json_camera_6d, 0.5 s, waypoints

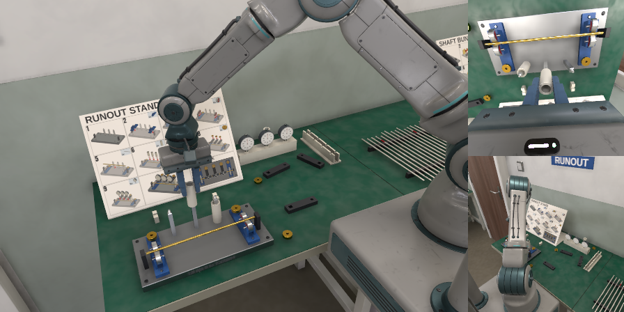R -107 79 834, 5 83 55, -92 25 -29, 23. Base. Camera 668, -6 -83 -55
{"arm": {"position": [-0.107, 0.079, 0.834], "rotation": [0.380, 0.495, -0.781, -0.924, 0.246, -0.293], "gripper": 0.023}, "base": [0.000, 0.000, 0.000]}

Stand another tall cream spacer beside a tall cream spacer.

{"arm": {"position": [-0.106, 0.089, 0.839], "rotation": [0.380, 0.495, -0.781, -0.924, 0.247, -0.293], "gripper": 0.000}, "base": [0.000, 0.000, 0.000]}
